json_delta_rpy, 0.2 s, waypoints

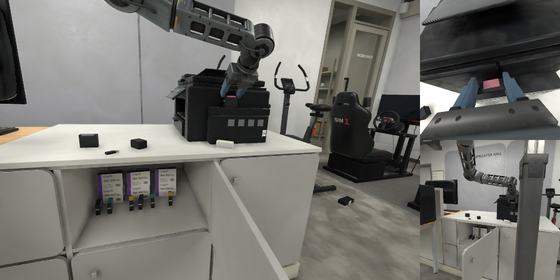R 729 -312 489, 75 -19 -64, -26 -96 -2, 56. Camera 149 156 480, 81 -54 -24, -54 -84 5

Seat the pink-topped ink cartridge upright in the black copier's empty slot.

{"arm": {"position": {"x": 5.8, "y": 18.5, "z": 0.4}, "rotation": {"roll": -0.3, "pitch": 0.1, "yaw": 0.0}, "grip": 0.57}}
